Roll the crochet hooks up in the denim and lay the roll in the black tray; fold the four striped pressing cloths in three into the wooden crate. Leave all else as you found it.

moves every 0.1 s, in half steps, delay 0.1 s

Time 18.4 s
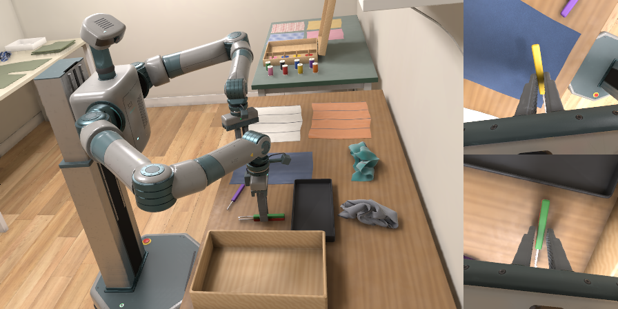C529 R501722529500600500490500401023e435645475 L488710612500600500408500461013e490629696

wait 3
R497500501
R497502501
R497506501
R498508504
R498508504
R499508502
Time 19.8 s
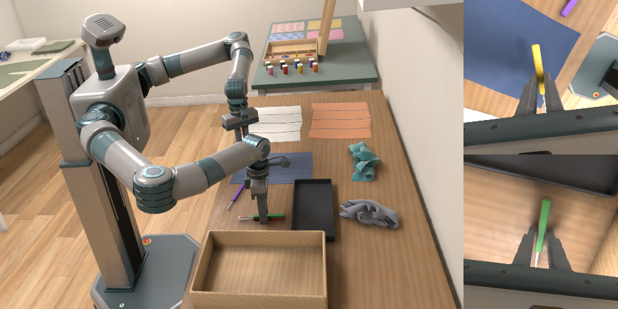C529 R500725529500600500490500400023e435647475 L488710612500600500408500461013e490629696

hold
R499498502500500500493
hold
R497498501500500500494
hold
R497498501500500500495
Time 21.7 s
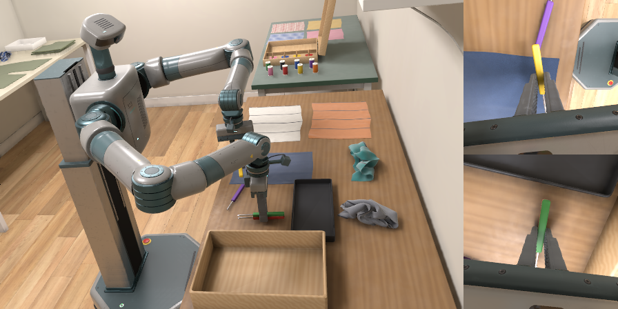C529 R500722528500600500490500400013e435646474 L482712589500600501400500502013e491631670

R498484495500498500500 L483506435498530499500e491510437
R499484493500496500500 L484508443498526499500e490512443
R499484488500490500500 L486508448498524499500
R500484485500486500500 L488508449498522499500
R502482481500480500500 L487508450500520500500
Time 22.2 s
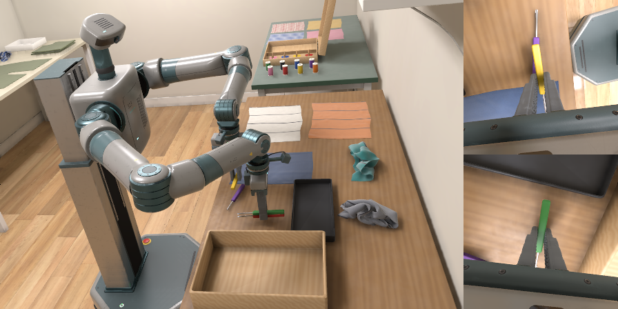C529 R500719526500600500494500400013e433644473 L479714574500600500403500524013e489633657

R503484479500478500500 L488510453500518500500
R502484477498476499500 L487510459498516499500
R501486478498476499500 L491510465498514499500
R500488480498476499500 L492510474498512499500
R500490485500476500500 L495510482
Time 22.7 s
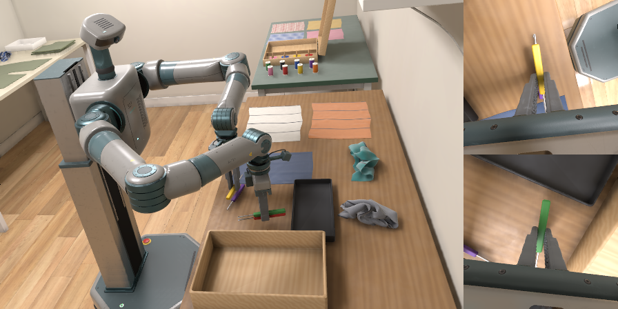C529 R501716521500600500511500401013e431643472 L477717564500600500407500537013e487636648

R498494486500478500500 L497510492
R497496488500478500500 L499508497
R496498489500478500500 L499508502
R497498492500478500500 L498508504
R496498494500482500500e496496498 L497506503
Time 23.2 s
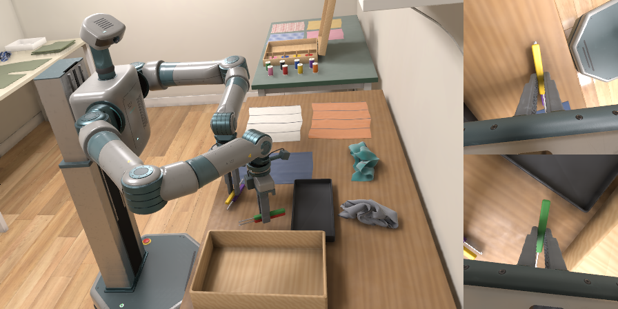C529 R501715518500600500527500404013e430643471 L477719563500600500408500539013e486638646

R498496495498486499500 L497504503
hold
R497498501500496500500
L499498502
hold
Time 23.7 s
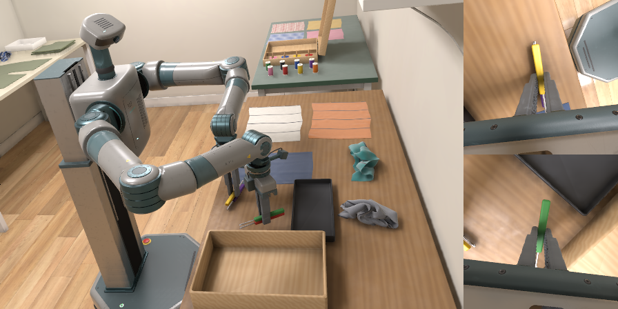C529 R501715517500600500536500407013e429643471 L477720563500600500408500539013e486639646

hold
L499500502
L499502502
L499504502
L499504502
L499504502
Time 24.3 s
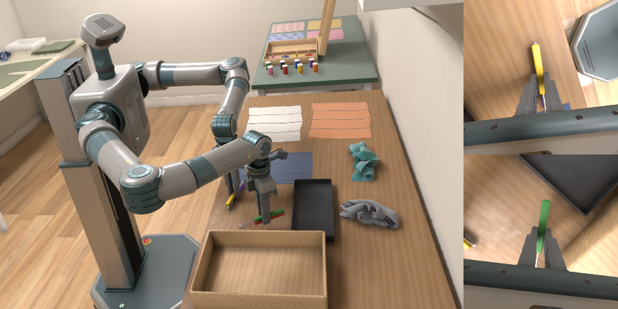C529 R501715517500600500536500407013e429643471 L477721563500600500408500539013e486639646

L499504502500502500511
hold
hold
hold
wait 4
R498496504 L498490504
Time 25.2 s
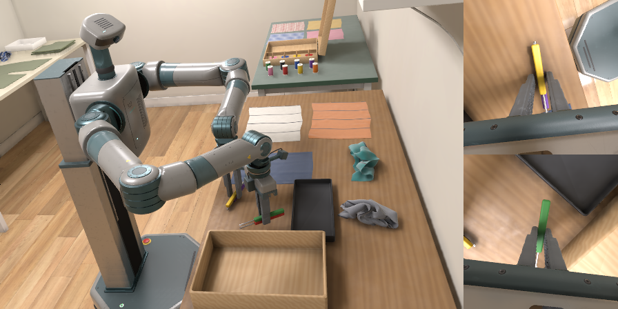C529 R501715517500600500536500407013e429643471 L477722563500600500408500540024e486640646

R498496505 L498482504
R496496509 L498470505
R495498511 L499464506
R494498513 L499460508
R495498515 L500460509
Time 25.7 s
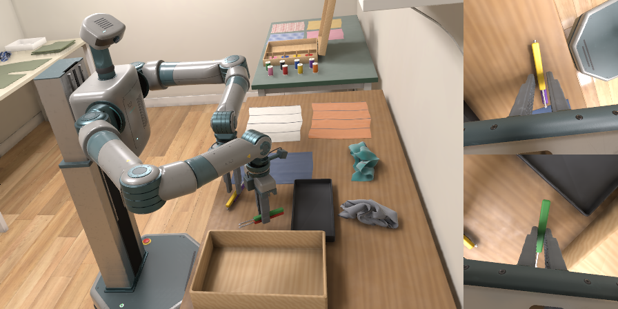C529 R500715518500600500536500407013e430643471 L477716563500600500408500539024e486637647

R494496519500496500500 L501464518500498500500e502474514
R492496523500494500500 L501468531
R488498527500488500500 L501472551500494500500
R485498533500482500500 L504472570500494500500
R485498539500476500500 L506474586500492500500
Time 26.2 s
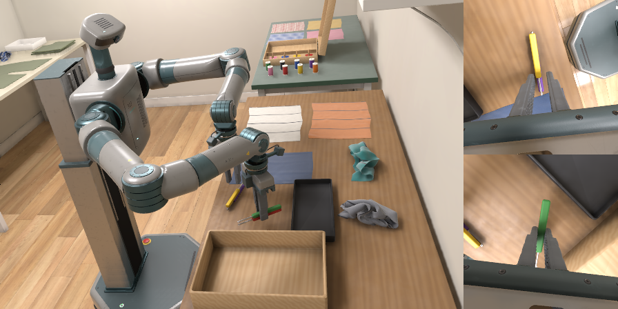C529 R499715523500600500542500409013e431643472 L478709571500600500407500537024e488631655

R483496543500472500500 L506474599500490500504
R481496546500468500500 L506476610500490500500e514480601
R481498548500466500500 L506478614502488501500e510480605
R480498550500466500500 L506480614502490501500e506484605
R482498549500466500500 L505484612502488501500e502490608
